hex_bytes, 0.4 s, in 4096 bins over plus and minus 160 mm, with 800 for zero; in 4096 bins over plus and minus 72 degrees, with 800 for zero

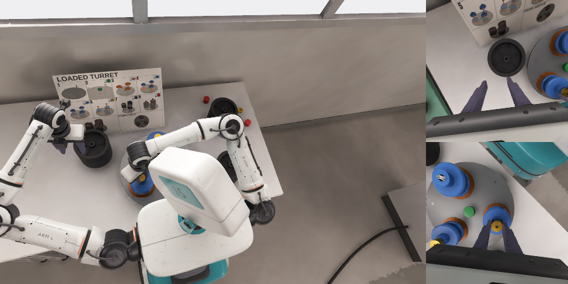R -70 1046 315, 0 100 0, -66 0 -75, 30. L -322 992 389, -1 100 0, 100 1 8, 57. Base. Camera 1196, 19 89 42, 98 -20 0

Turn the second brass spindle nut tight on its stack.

7F77FF802802801D26DAE8008008008008008008DE800800800
